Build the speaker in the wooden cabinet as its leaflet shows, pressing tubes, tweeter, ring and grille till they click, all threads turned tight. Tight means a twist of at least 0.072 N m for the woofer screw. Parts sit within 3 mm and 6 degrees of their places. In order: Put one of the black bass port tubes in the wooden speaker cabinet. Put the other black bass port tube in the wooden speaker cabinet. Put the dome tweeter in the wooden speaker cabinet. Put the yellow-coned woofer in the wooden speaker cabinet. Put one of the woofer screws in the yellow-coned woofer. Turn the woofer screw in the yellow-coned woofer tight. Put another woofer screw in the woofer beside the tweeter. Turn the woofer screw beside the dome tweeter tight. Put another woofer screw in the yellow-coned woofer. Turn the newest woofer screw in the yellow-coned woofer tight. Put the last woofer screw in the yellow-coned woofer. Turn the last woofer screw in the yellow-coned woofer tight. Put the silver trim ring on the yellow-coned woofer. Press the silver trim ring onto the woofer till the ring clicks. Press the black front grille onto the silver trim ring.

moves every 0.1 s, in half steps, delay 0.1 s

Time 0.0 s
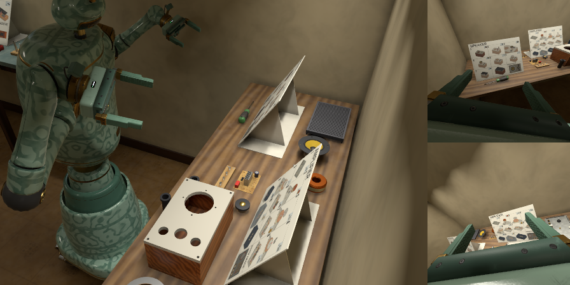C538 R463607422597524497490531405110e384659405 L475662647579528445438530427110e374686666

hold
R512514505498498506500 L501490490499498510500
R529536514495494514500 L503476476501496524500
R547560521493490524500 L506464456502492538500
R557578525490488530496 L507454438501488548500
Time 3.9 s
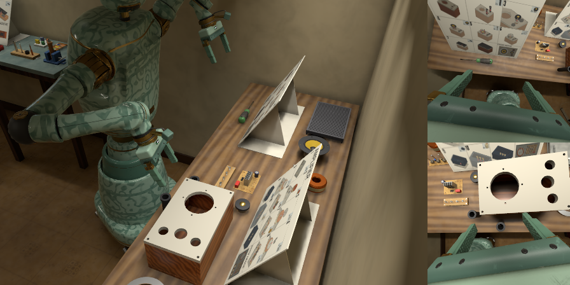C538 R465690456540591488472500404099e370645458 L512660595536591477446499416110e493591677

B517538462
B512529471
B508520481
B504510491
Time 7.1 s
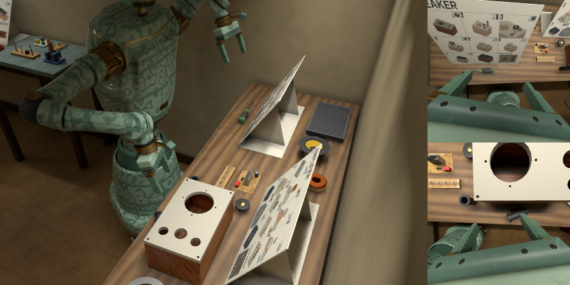C538 R460699458522597497494498400082e376637469 L522660595533590474439500421110e511591678

R488442503500434540493e567428490
R474462499494434538500
R464488494490434538495
R470522492482434535500
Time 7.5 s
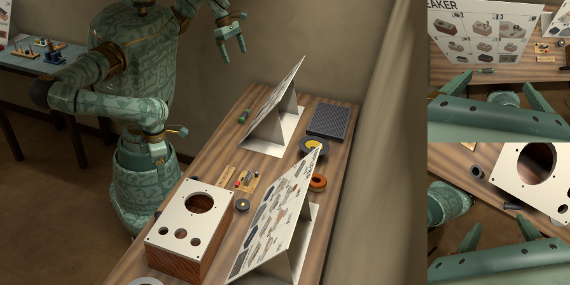C538 R455691457494600496543499410070e387624468 L522660595533591474439500421110e511591678

R484548491476434533495
R492558492472436529500
R496560492471436524500e556490499
R499560490469436520500e552498499
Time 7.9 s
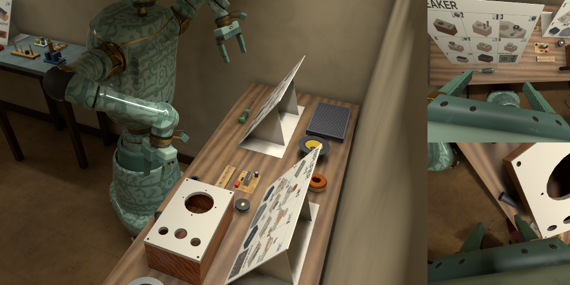C538 R453703455480593469582499442065e400619468 L523660595533591474439500421110e511591678

R501560490467436516500e548504499
R504558492465434510500e544512498
R506558494466438506500e552512501
R504560496472454504500e566516504
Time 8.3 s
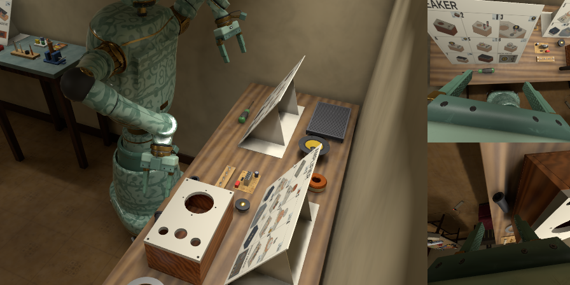C538 R453716453493579439599500488065e411621468 L522660595533590474438500421110e511591678

R504558498482470501500e560524503
R502534500492486500500
R498510502
hold
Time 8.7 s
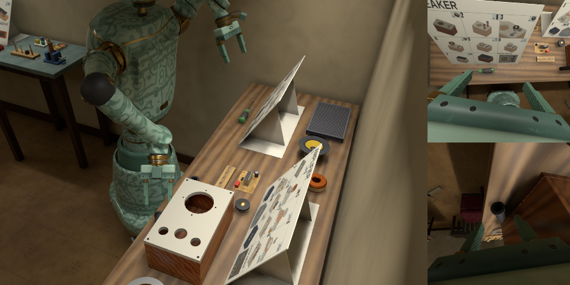C538 R454724453501573432600501502065e420624469 L523660595533591474438500421110e511591678

hold
R500500500
hold
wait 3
R502516492500500500495
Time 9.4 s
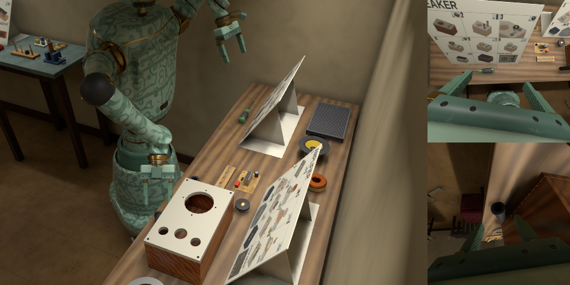C538 R454725453501573432600500502065e420624469 L522660595533591474439500421110e511591678

R505532486500500500485
R503540490e524526501
R500540498500500498480e534522506
R498532502e528516505
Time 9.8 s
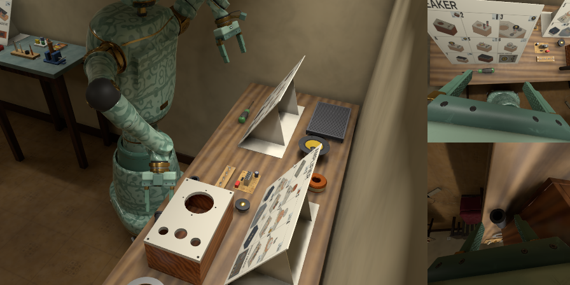C538 R455733451501573432600500502048e425629469 L522660595533591474439500421110e511591678

R498520502e520512505
R498510502
hold
hold
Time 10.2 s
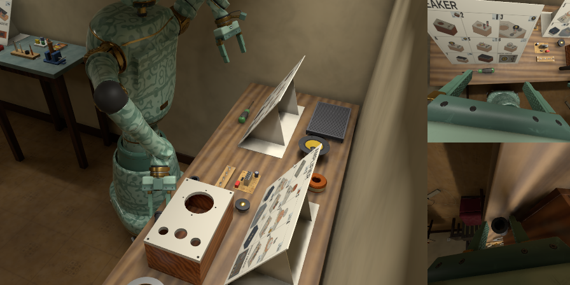C538 R455736451501573432600500502045e428631470 L522660595533590474439500421110e511591678

R500498500500500500476
hold
hold
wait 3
R500468500
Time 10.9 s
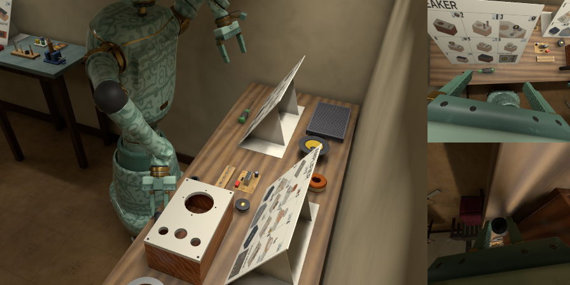C538 R455736451501573432600500502032e427631470 L522660595533591474438500421110e511591678

R500432500
R500406502
R498396500502504502500
R492410500508518500500
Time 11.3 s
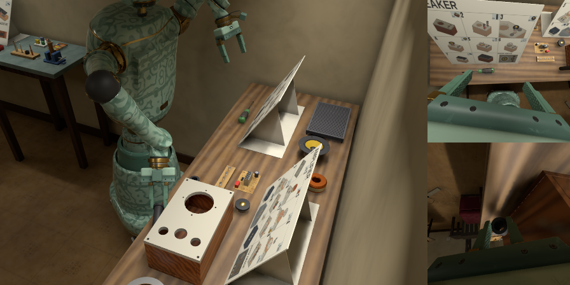C538 R455720451502574433600499501032e419616471 L522660595533591474439500421110e511591678

R486434501516534497500
R480464505522544495500
R478486507524548495500
R480496507524550493500e464516490
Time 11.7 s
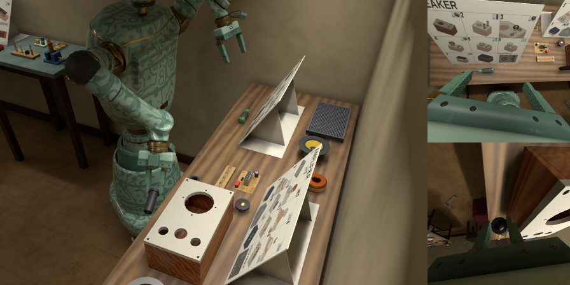C538 R451708452488582445597498475032e409610472 L522660595533591474438500421110e511591678

R480498507524552491500e461524488
R482496507523552489500
R484496507521550485500
R484496507519550481500
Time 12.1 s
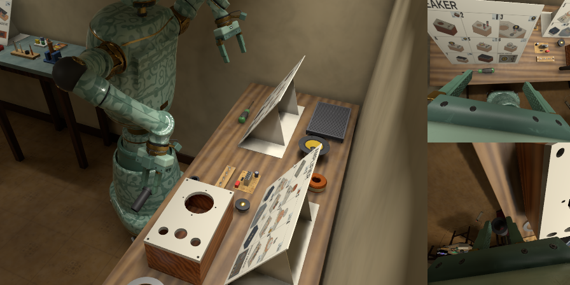C538 R447708453478592468580498439032e400615469 L522660595533590473438500421110e511591678

R486496505519550481500
R486496505517550481500
R488494503515550479500
R488494503511550477500
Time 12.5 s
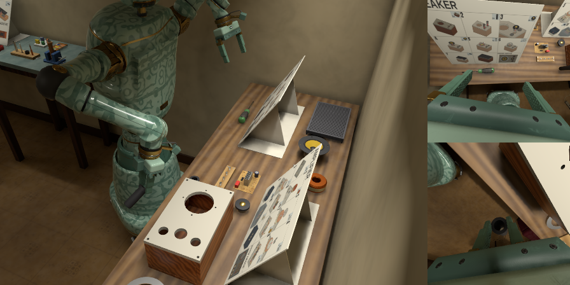C538 R444707454484598489550498414032e386622469 L523660595533591473438499421110e511591678

R488494501507550476500e423570508
R488494499503542480500e429606510
R494496500501532484500
R494496500501528486500
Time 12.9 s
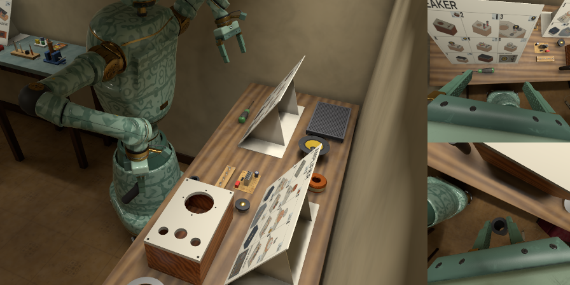C538 R442706455500600498518498402032e371646471 L522660595533590473438499421110e511591678

R492496500501534484500
R486496497499544480500
R484494495497550476500
R484492493493550476500
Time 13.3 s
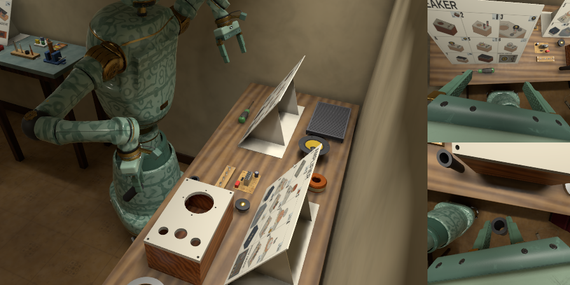C538 R441706455515599497489499401032e363666479 L523660595533591473438499421110e511591678

R486492493491550477500e470550542
R488494493489550477500e466532540
R488494493489546477500e470524538
R488492493491540481500e472514533
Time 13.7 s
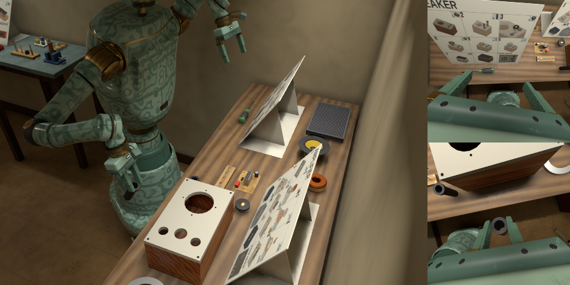C538 R438704453529594482452498412032e356675489 L522660595533591474438499421110e511591678

R492494498495528488500e479504521
Re489500509
hold
R500500500500500500500
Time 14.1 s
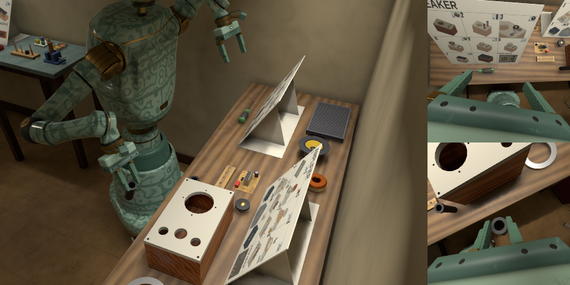C538 R437703453533591474438500421032e354676491 L522660595533591474438500421110e511591678

hold
R498498500e504512504
Re514532509
Re523548513
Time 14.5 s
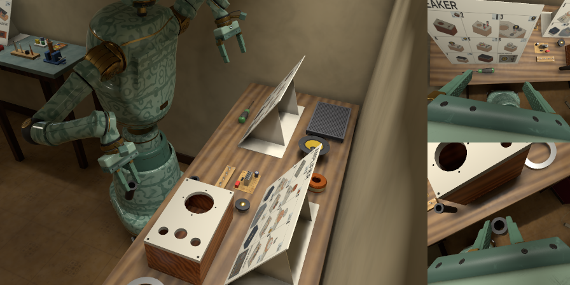C538 R437703453533591474438500421032e355679492 L522660595533591474438500421110e511591678

R500500500e529552514
Re525540511
hold
hold
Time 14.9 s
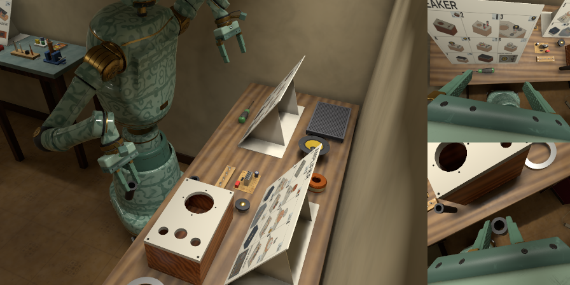C538 R437703453533591474438500421032e360687495 L522660595533590474439500421110e511591678

R500494500
R500466500496500496500e493480488
R502434500494500494500e485456475
R504410498494500492500e484434463
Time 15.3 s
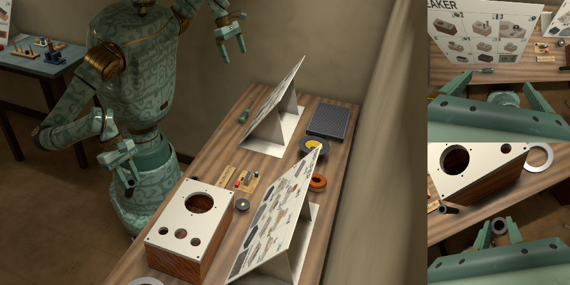C538 R437696453535589472438500421032e359682492 L522660595533591474439500421110e511591678

R513400489492500492500e494432458
R542430460493498490500e523450453
R570470432493498490500
R582492418493500488500
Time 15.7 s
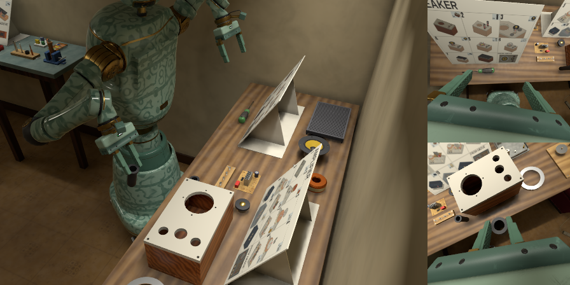C538 R446681444541585468439500421032e363670481 L522660595533590474439500421110e511591678

R585496416491500487500
R582496422491500487500e548464463
R578498426491500487500e552470467
R574500426491500487500e560490473
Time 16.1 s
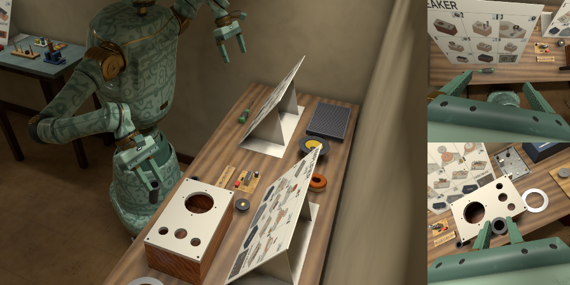C538 R463681427547580463438500422032e374660472 L522660595533590474439500421110e511591678

R570498426493500488500e573518480
R574496426493500490500e589534487
R580498422491500489500e603532489
R578508430491500489500e594522495
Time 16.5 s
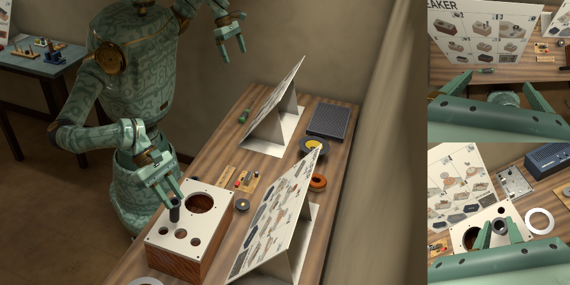C538 R479680410552575459438501422032e393665469 L522660595533590474439500421110e511591678

R561524447492500494500e566512500
R536528468494500496500e538508502
R515516487
hold
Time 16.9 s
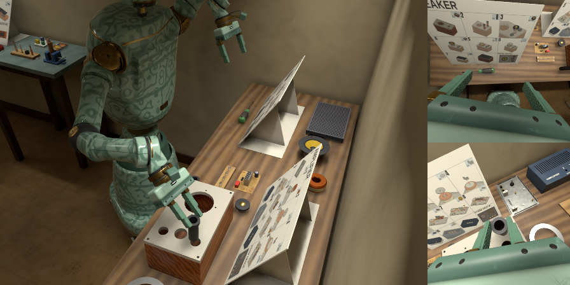C538 R487684402555571457438500422032e403667469 L523660595533590474438500421110e511591678

R502500502
R502500502
hold
hold
hold
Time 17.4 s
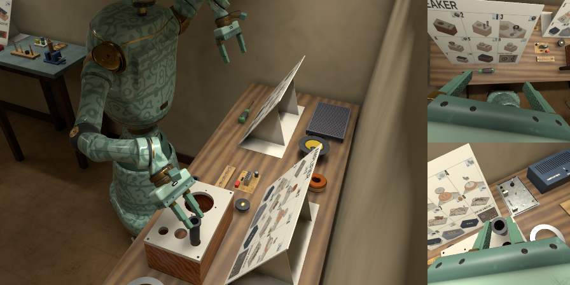C538 R488685402555571456438500422032e403667469 L522660595533591474439500421110e511591678

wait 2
R500502500498500498500
R500504502496500496500
R498506502496500496500
R498508502498500496500
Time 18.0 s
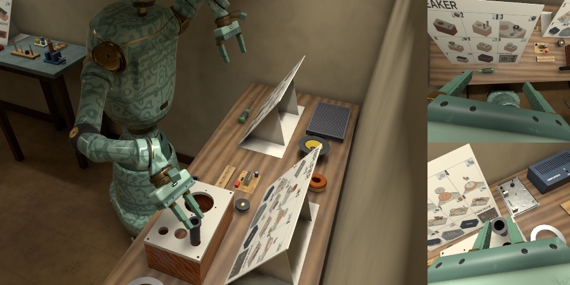C538 R488686402556569455438500422032e401668469 L522660595533591474438500421110e511591678

R500506502498500496500
R500506500
R498506500
R498508502
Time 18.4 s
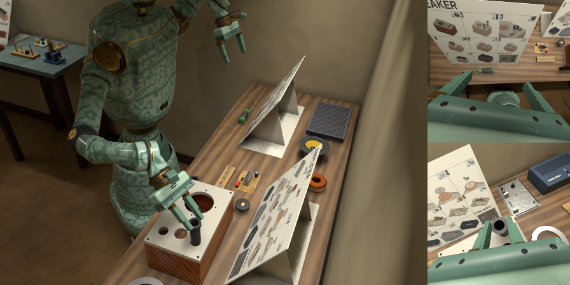C538 R488687402558568455438500422032e400670470 L522660595533591474439500421110e511591678

R500508502
R500506500
R500504500
R500502500
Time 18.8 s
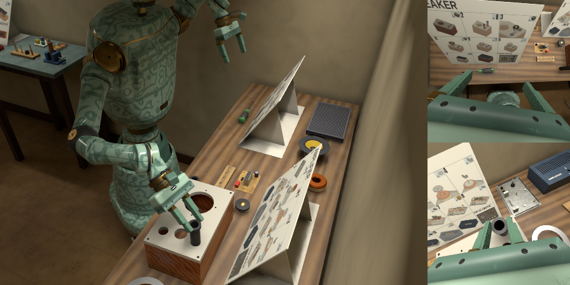C538 R488689402558568455438500421032e400670470 L522660595533590474439500421110e511591678

hold
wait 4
R500496502
hold
R500498500
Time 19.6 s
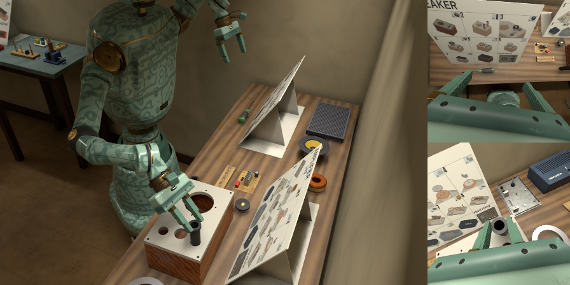C538 R488689402558568455438500422032e400670470 L522660595533591474438500421110e511591678

hold
R500500500
R500514500
R498532500
R498548500
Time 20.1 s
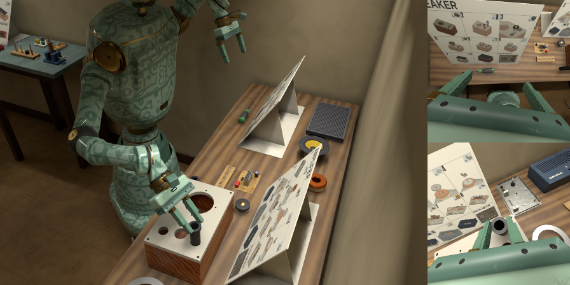C538 R488692402558568455438500421032e400672471 L522660595533591474438500421110e511591678

R498554500
R498548500
R498536500
R498528500
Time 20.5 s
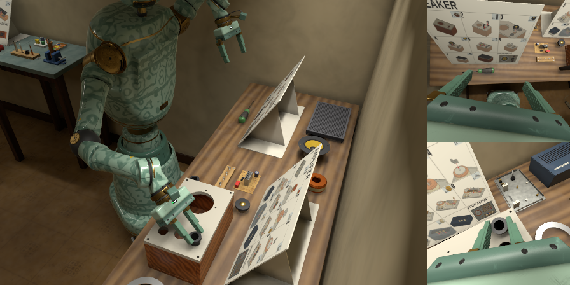C538 R488703402558568455438501421032e400676473 L523660595533591474439500421110e511591678

R498520500
R498518500
R498520500
R498520500
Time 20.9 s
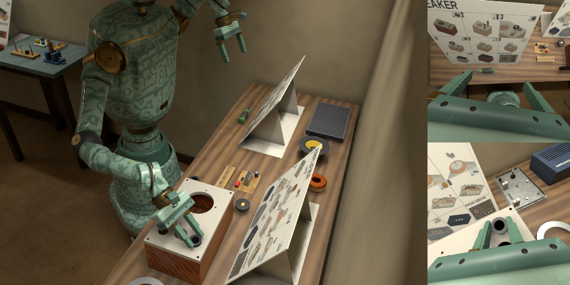C538 R488705402559566454438500421032e400677473 L522660595533590473439499421110e511591678

R498520500
hold
hold
R498510500506500502516
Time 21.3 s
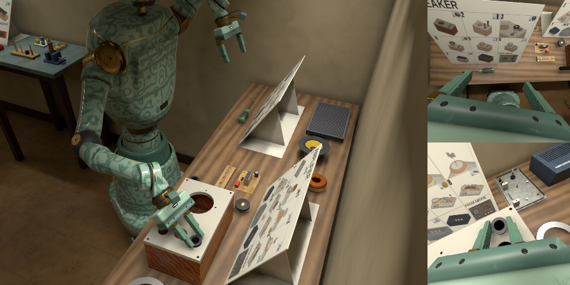C538 R488705402559566453438499421032e400678474 L522660595533590473439499421110e511591678

R500502502
R500500502
R500494502
R505472510
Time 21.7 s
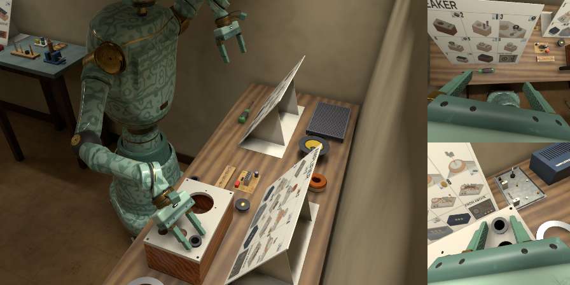C538 R488705403558568455438500421048e400677473 L522660594533591474438500421110e511591678

R515450525502498502503
R535462556506494508500
R551486587509490513500e526498497
R544498605509488513500e514496497
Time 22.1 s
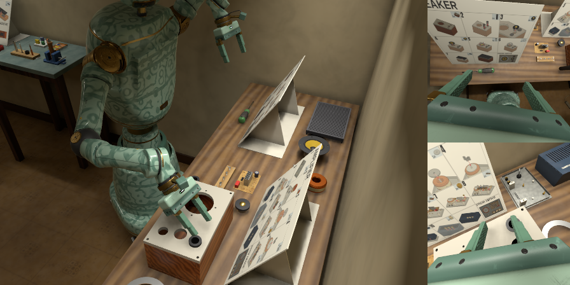C538 R495698414556572460441500419051e403674472 L522660595533591474439500421110e511591678

R524500611509488513504e494484494
R494500614509488515500
R474502617509488515500
R468504616509488515500
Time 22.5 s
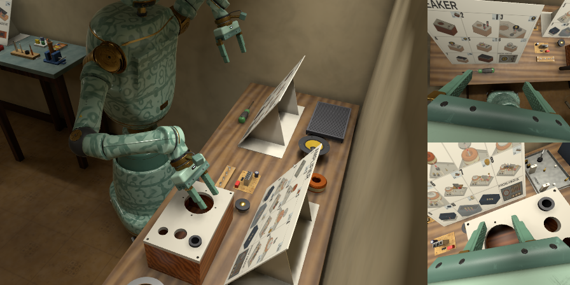C538 R495698439551580468448499414055e398671471 L522660595533591474438500421110e511591678

R466504616509488515503
R464504616509488515500
R464504614509488515500
R466514610509488517500
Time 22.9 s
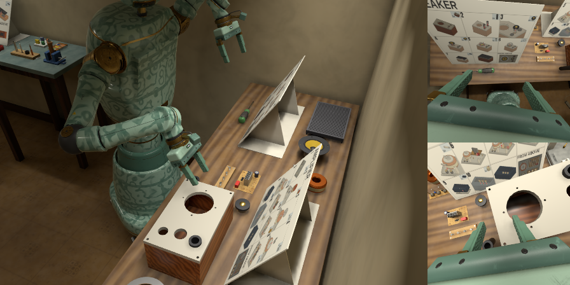C538 R488699464545586477456499410058e393668470 L522660595533591474439500421110e511591678

R471528599509488517500
R481548561507492510500
R491562524504496506500
R498544506
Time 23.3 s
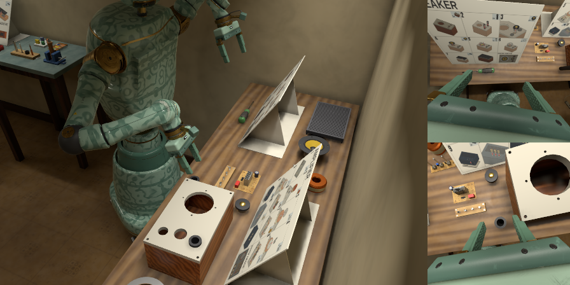C538 R484709478538591483461500408058e393671471 L522660595533591474438500421110e511591678

R500516502502498500500
hold
R498498500
hold
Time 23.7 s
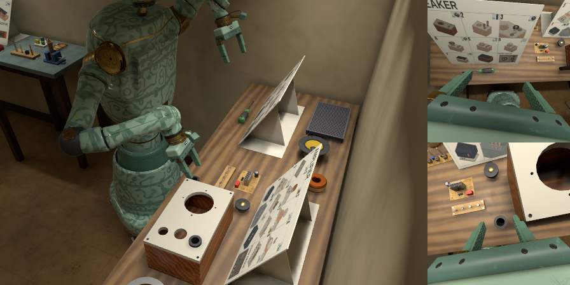C538 R484711478539591484461500408058e392672471 L522660595533590474438500421110e511591678

hold
hold
R500516500
R500534498
R502538500
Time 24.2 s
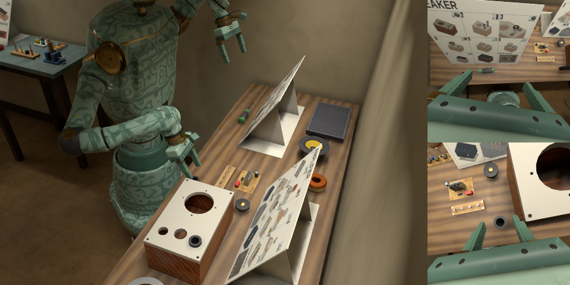C538 R484713478538591484462500408058e392673472 L522660595533590474439500421110e511591678

R502532500
R500524500
R498518500
hold
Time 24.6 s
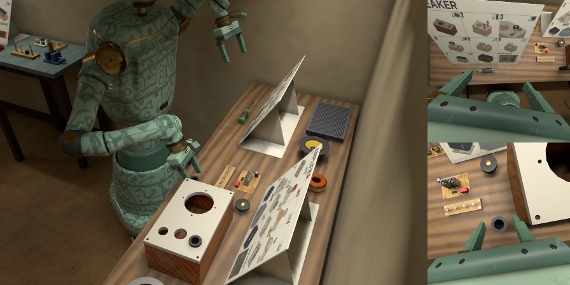C538 R484720478538591484462500408058e391675473 L522660595533591474438500421110e511591678

hold
hold
hold
R500500500
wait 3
R500498502500500500464
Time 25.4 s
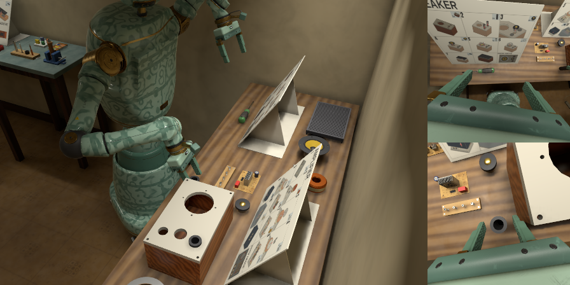C538 R484721478539591484462500408058e391676473 L522660595533591474438500421110e511591678

hold
hold
hold
hold
R500466500
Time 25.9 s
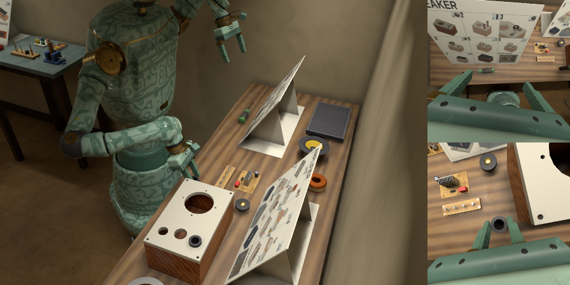C538 R484721478538591484462500408035e392676473 L522660595533591474438500421110e511591678

R500430500500502500500
R498404500500506502500
R498390500500512502500
R500384500500516500500
